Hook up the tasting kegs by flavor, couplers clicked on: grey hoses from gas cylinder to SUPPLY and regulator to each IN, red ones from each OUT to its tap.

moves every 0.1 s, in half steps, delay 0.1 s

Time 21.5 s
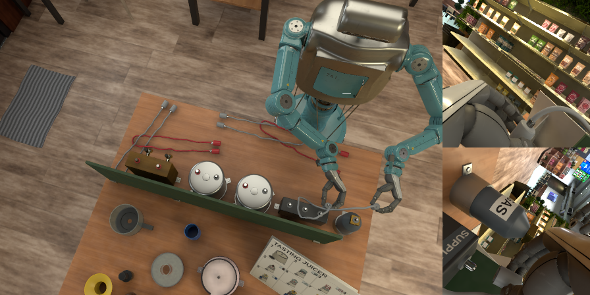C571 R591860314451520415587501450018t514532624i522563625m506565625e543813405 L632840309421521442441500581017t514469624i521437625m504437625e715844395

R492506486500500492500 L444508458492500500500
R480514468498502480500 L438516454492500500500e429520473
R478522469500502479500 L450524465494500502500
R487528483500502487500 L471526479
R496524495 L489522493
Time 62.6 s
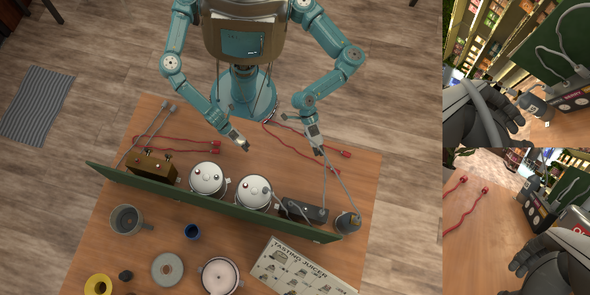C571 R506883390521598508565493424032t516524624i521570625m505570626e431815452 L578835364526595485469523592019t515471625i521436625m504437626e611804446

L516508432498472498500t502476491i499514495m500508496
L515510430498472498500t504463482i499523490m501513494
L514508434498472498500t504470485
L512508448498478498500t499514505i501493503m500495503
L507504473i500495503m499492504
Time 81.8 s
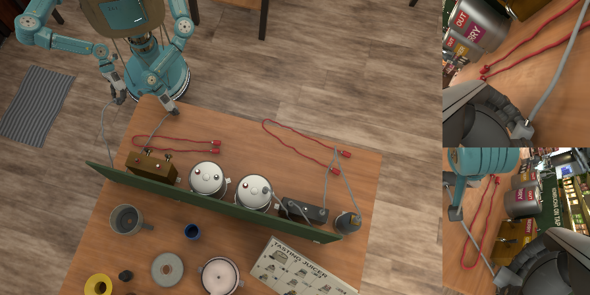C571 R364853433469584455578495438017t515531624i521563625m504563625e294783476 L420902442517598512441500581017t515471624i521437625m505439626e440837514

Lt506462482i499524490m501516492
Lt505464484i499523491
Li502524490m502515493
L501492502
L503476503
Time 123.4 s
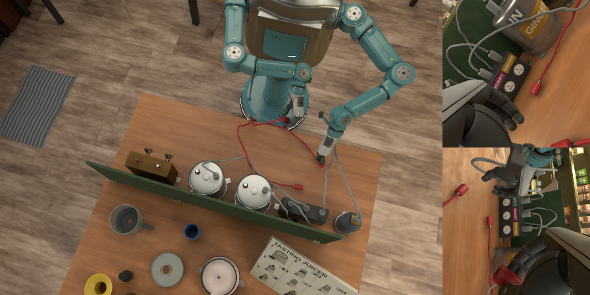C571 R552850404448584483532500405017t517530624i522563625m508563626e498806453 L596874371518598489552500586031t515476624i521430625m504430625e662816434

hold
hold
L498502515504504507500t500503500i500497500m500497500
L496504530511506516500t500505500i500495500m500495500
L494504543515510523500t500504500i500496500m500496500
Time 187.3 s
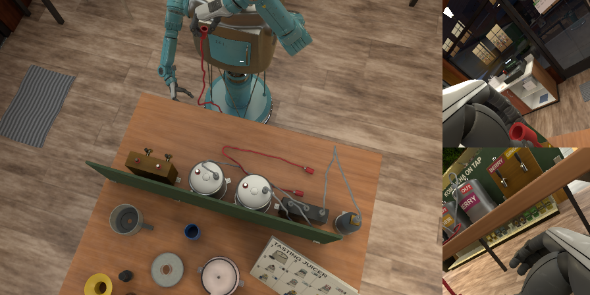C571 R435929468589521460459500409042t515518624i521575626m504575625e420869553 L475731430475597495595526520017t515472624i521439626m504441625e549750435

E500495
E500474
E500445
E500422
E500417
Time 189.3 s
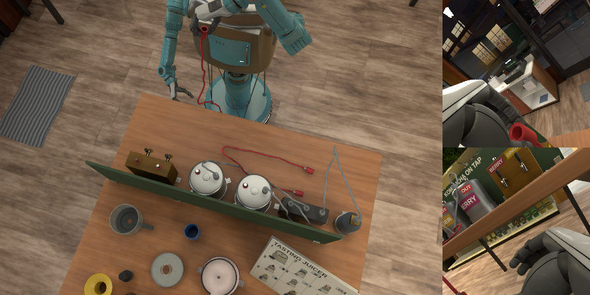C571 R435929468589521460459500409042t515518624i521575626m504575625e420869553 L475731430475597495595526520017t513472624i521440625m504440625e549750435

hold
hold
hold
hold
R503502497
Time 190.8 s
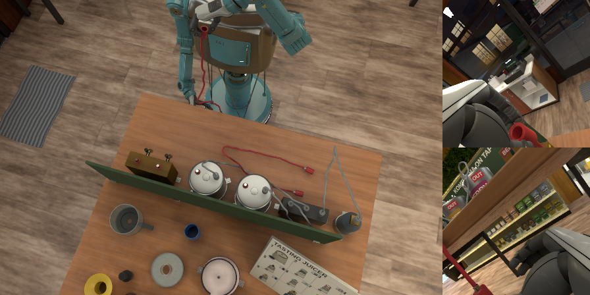C571 R463937451590512459459495409042t515518624i521575626m504575625e438877532 L475731430475597495595526520017t514472625i521440625m504441625e549750435

R525504486
R509502495
hold
hold
R517502495502500499500t500503500i500496500m500498500
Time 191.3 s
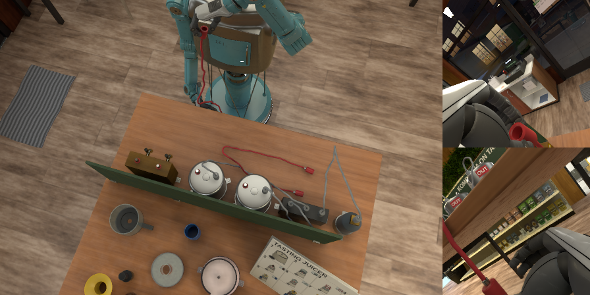C571 R469938448590511458459493409042t515518624i521575626m504575625e441878526 L475731430475597495595526520017t514472625i521440625m504441625e549750435

R535502490504502499500t500505500i500494500m500495500e512500499
R538502487504504501500t500505500e512500499
R532504488504504501500t500504500i500496499m500499500e510500497
R526502488t501518496i499488497m501495499e509500495
R520502490502502499500t500502500i500498500m500499500e507500494
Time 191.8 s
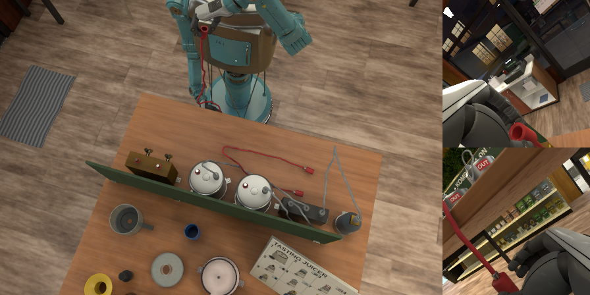C571 R477939445589512457457496410030t515525624i521568625m504571625e444878525 L475731430475597495595526520017t514472625i521440625m504441625e549750435

R513502494t500496501i500504501
R506500498502500499500m500501501
hold
Ri500501500
hold
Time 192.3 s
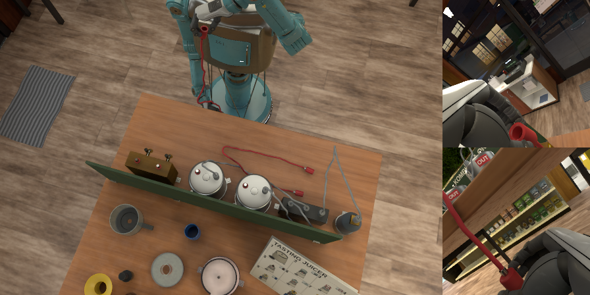C571 R479939444589512456456498410031t515524625i521570625m504570626e444878524 L475731430475597495595526520017t514472625i521440625m504441625e549750435

hold
hold
hold
hold
hold
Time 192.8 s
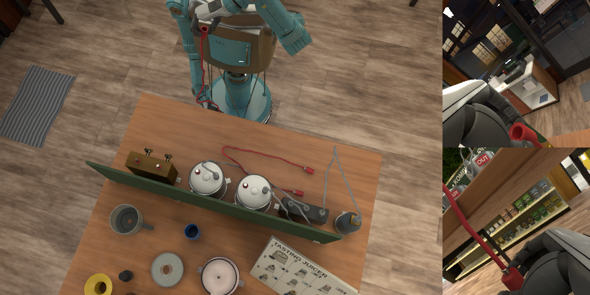C571 R479939444589512456456498410031t515524625i521570625m504570626e445878525 L475731430475597495595526520017t514472625i521440625m504441625e549750435

hold
hold
hold
hold
hold
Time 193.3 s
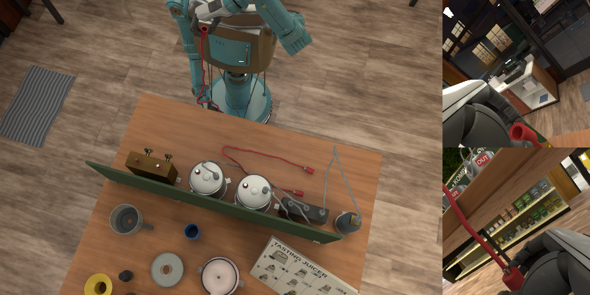C571 R479939444589512456456498410031t515524625i521570625m504570626e444878525 L475731430475597495595526520017t514472625i521440625m504441625e549750435

hold
hold
hold
hold
hold
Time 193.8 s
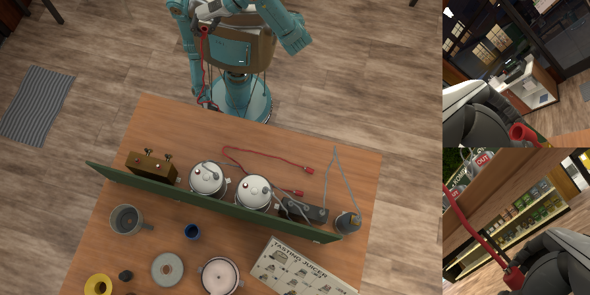C571 R479939444589512456456498410031t515524625i521570625m504570626e445878525 L475731430475597495595526520017t514472625i521440625m504441625e549750435

hold
R496502501
R492502502
R490502503
R490502503
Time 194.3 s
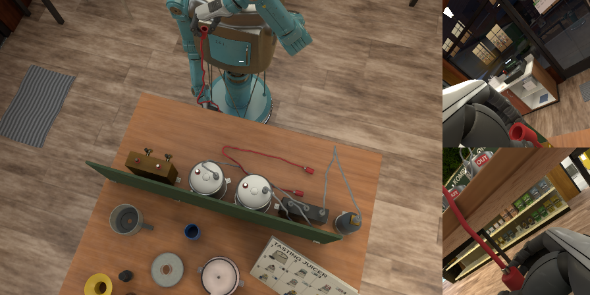C571 R478940444589512456456498410031t515524625i521570625m504570626e444878524 L475731430475597495595526520017t514472625i521440625m504441625e549750435

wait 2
R500500500
hold
Rt500504500i500497500m500497500
Rt500506500i500495500m500494500
Ri500495500
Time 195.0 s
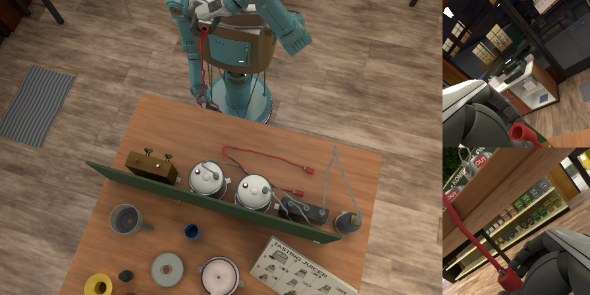C571 R477940445589512456456498410028t516526625i521568625m504568626e443878524 L475731430475597495595526520017t514472625i521440625m504441625e549750435

Rt500505500i500495500m500494500
Rt500501500i500499500m500499500
Rt501520493i499488496m500493497
Rt504539481i499476489m500487493
Rt507549470i499467483m501482491
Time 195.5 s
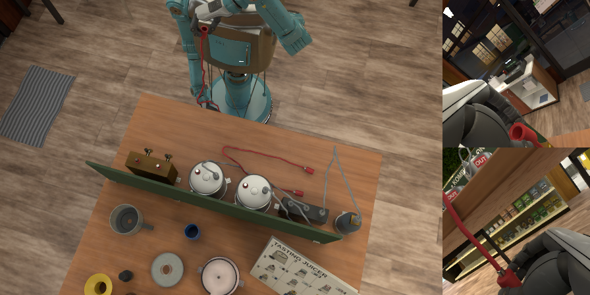C571 R477940445589512456456498410019t516530624i521564625m504564626e443878524 L475731430475597495595526520017t514472625i521440625m504441625e549750435

hold
Ri498467483m501481491
hold
hold
hold
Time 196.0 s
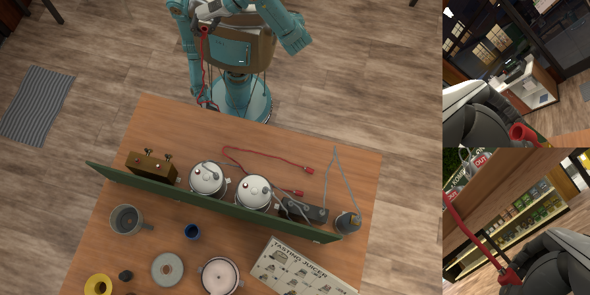C571 R477940445589512456456498410017t516532624i522564625m504564625e443878524 L475731430475597495595526520017t514472625i521440625m504441625e549750435

hold
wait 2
R486498517499496502500 L514504492502498499500
R470492538498490507500 L532508482504496501500
R452482558498484509500 L548512473507492502500
R443470569497480511500 L556516471509490502500
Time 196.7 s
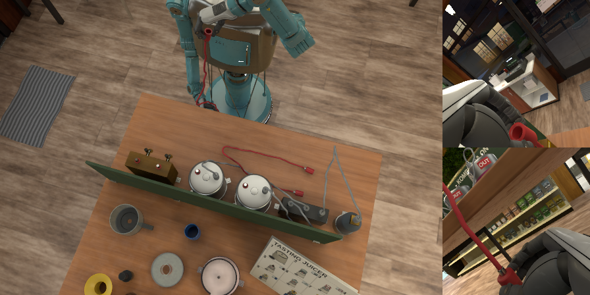C571 R472938452591516462463495407017t516532624i522564625m504564625e438877533 L480733427474597497594526523017t515472625i521440625m504441625e554753432

R439456570496476514500 L559518468508490500500
R441444563496472516500e410466577 L559520468508492500500
R451440548501470516500e402460556 L559524468509492502500
R463442532505468515500 L559526468509490502500
R471440521507468517500 L559528468508490500500
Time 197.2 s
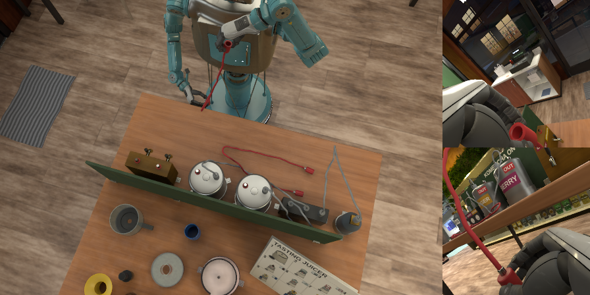C571 R458925468595530487489492401017t516532624i522564625m504564625e414868550 L496739418473596502591525534017t515472625i521440625m504441625e567760427

R473436516508470519500 L557528469508490500500
R476430511506472521500 L554530472508492500500
R479424506505474526500 L554532472510492499500e548530499
R480418502504478528500 L556536469510490499500
R482414495501482531500e400406465 L554536472508490500500
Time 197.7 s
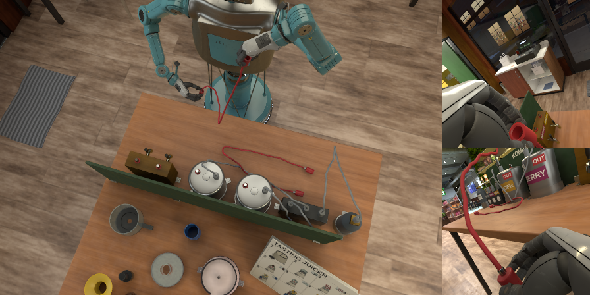C571 R451907471585550512515499401017t516532624i522564625m504564625e387850549 L511747410473596508588521543017t515472625i521440625m504441625e579769426

R485410484497488532500 L552538472509490502500
R484404475495496533500 L552538472509490502500
R487406464492506529500 L551540475508492500500
R490408453486514525500 L550542477508492500500
R491416442484522517500 L547544476508490500500
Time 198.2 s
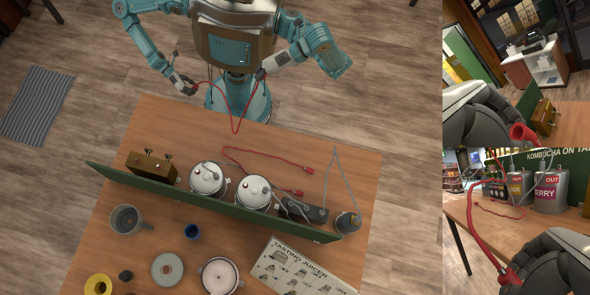C571 R447883464567574509516497401017t516532624i522564625m504564625e370828539 L525758404471595513583518552017t515472625i521440625m504441625e591779427

R492424436484530511500 L547544476508490500500
R493434433485534500500e525554507 L547546476509492502500
R492442431486536494500e534572502 L545548476509492502500
R495450433486534487500e542580494 L545550476508490500500
R497454432487532483500 L544550479508490500500
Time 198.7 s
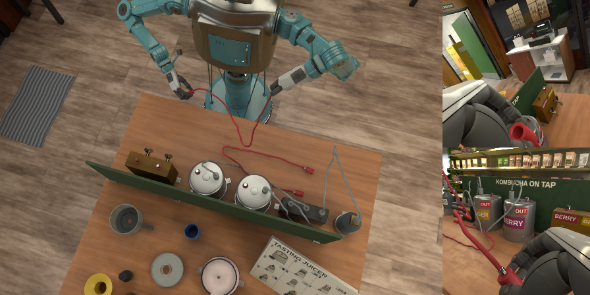C571 R445866445565573480486485402017t516532624i522564625m504564625e376841539 L538771397469593518578514561017t515472625i520440625m504441625e601789431

R497460432488530481500 L544550479509490502500
R499466434487528479500 L544552479509490502500
R500468435489528476500 L542554479508492500500t503481494m500502499
R500470435488526474500 L540554480508492500500
R500470429488524474500 L540554480508490500500e533518534
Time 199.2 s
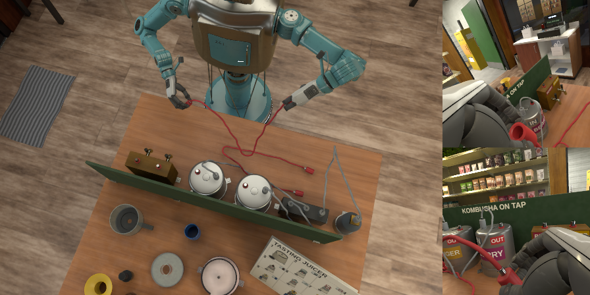C571 R445855426570556455458481411017t516532624i522564625m504564625e392861531 L549785392466591523573510568017t515472624i520439626m504441625e609797437

R500470423486522475500 L538556480509490502500e530514533
R502470414487520477500 L539558482509490502500e529516533
R501470406489518476500 L537560483508490500500e523518529
R502470401491516478500 L535558484508490500500
R502474399492516479500 L535558484506490500500
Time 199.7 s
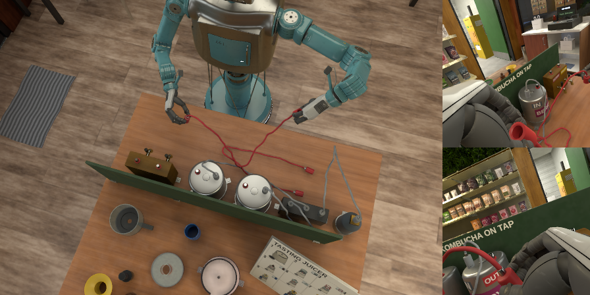C571 R445847404571536439441484421017t516532624i522564625m504564625e406870517 L558799388464589526566505575017t515472624i521439626m504440625e615800444

R504480399492518481500 L535560484509490502500
R506484398495518483500e548492415 L535560484509492502500
R505488396497518484500e521476415 L530550487506492500500
R503490397500516485500e513466417 L519538492504494501500
R504492413501514489500e511464430 L510520497
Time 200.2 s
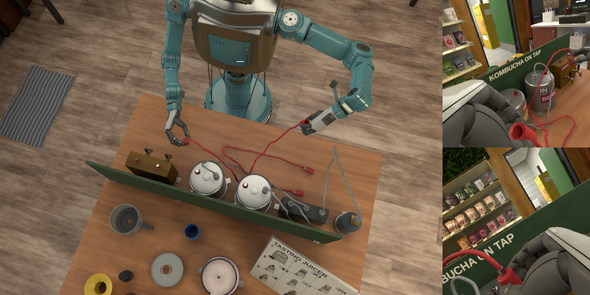C571 R446842373565521427427492432017t516532624i522564625m504564625e420867489 L566814384460587529560500580017t515472624i521439626m504440625e620803450

R504496434502512493500e505468446 L504508499
R499500463e502482470
Re499494490
R498502501500502500500 L500498500
hold
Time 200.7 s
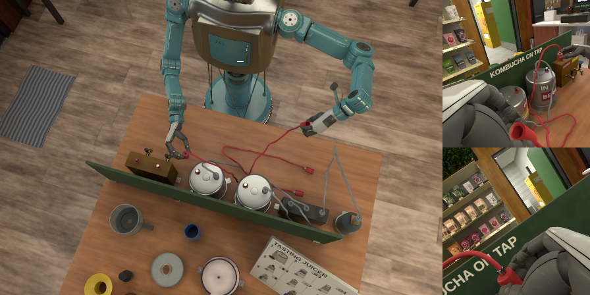C571 R446841364562520424423495436017t516532624i522564625m504564625e421862481 L567815384460587529560500580017t515472624i521439626m504440625e620803451

R500500500 Lt502482495m500503499
R501500498
R515502479499500498500
R531504457498500494500
R542510444500502494500 L502500499502500499500
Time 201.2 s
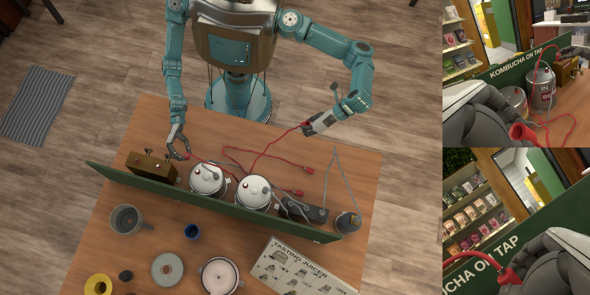C571 R450842360562519424423496437017t516532624i522564625m504564625e425861478 L567815384460587529560500580017t515472624i520439626m504441625e620803451

R545518441500502494500e546472457
R535522456e524476468
R519524478e508486483
R508522491e498494494
R501518498e496498499
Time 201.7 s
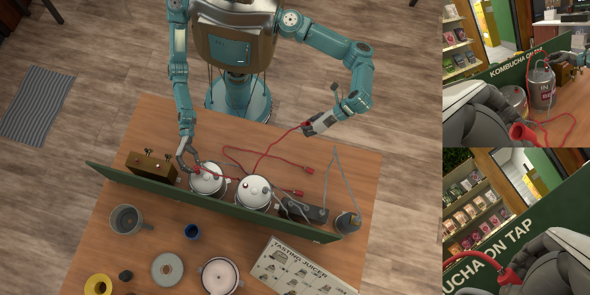C571 R457847350562517423422498437017t516532624i522564625m504564625e431856471 L567815384460587530560500580017t515472624i520439626m504441625e620803450

R500516500e494502502
R498516501e494502502
R498510501
hold
Rt507547472i498466482
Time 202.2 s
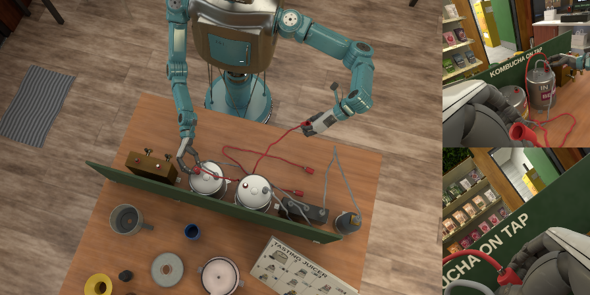C571 R457850350562517423422498437017t516532624i522564625m504564625e430856471 L567815384460587530560500580017t515472624i520439626m504441625e620803450

hold
hold
hold
R504510501499500504500
R507520502499498511500
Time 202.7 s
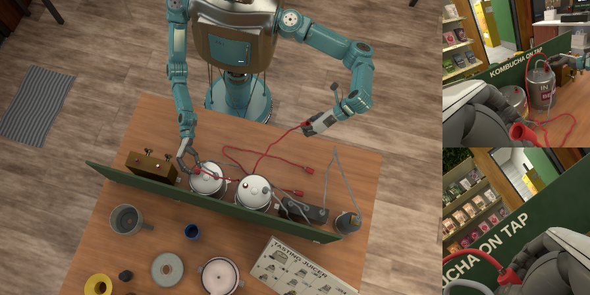C571 R457850350561517423422497437017t517531624i521564625m504563625e431857471 L567815384460587530560500580017t515472624i520439626m504441625e620803450

R507530502500498515500
R509540503501498516500e499504504
R512544505501498518500e495504506
R512552507503498518500t505547471i498466483e500508506
R512552505505498511500
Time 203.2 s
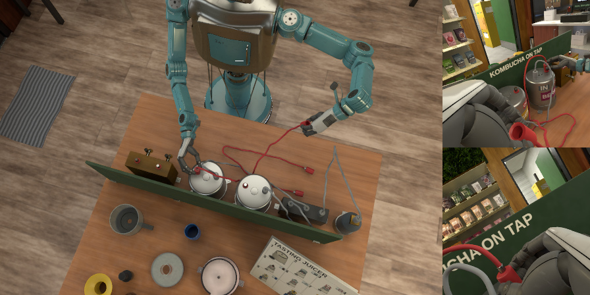C571 R458854351559523423425483437016t521535623i522567626m504565626e429857472 L567815384460587530560500580017t515472624i520439626m504441625e620803450

R511542503
hold
hold
R509526502
R506514500
R504502501
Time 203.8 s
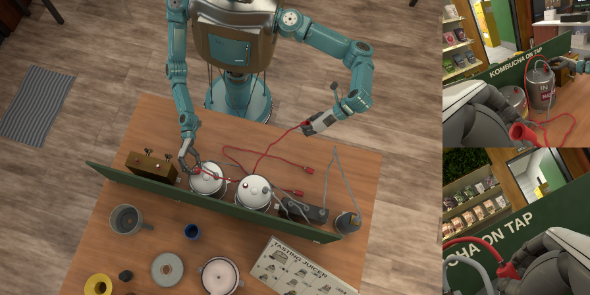C571 R458854351559525423425482436016t523536623i523568626m504565626e429857472 L567815384460587530559500580017t515472624i520439626m504441625e620803450

R502494501
R502494501
hold
R502496501500500500500
hold
